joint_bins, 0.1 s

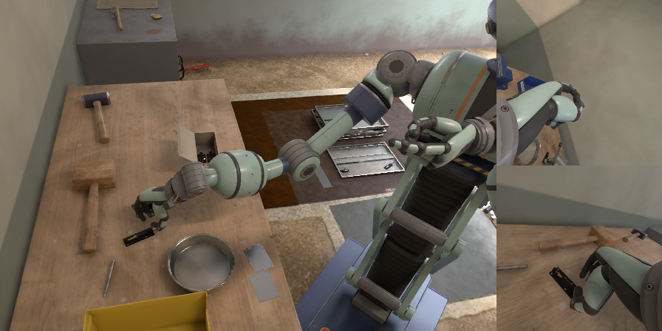R joints 46 18 12 60 -24 -78 68, 676 -548 25, 28 1 -96, 10 -99 2, 10, tips 17 29 106, 18 65 108, 6 43 74, -10 40 66. L joints 70 13 -51 132 12 -80 151, 470 -102 477, 31 -94 14, -95 -29 12, 0, tips 33 -78 94, 29 -110 121, 5 -40 64, -10 -38 59. Torso joints 440. Camera 1029 9 834, -60 -43 -68, -63 77 6

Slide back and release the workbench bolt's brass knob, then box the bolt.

129 128 128 126 128 129 129 27 128 128 128 128 128 128 128 128 128 128 128 128 128 128 128 128 128 128 128 0 128 128 128 128 128 128 128 128 128 128 128 128 128
